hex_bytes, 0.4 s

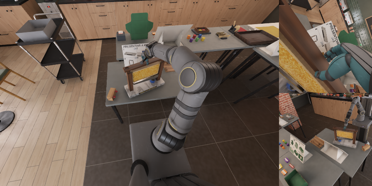R 50 469 588, 19 97 15, -44 -5 90, 34, tips 13 15 105, 18 62 105, 4 62 105. Base. Camera 771, 0 84 55, 100 0 0

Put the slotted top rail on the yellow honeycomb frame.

7F07F58108507E07E4C09800800800800800800800800800800800800
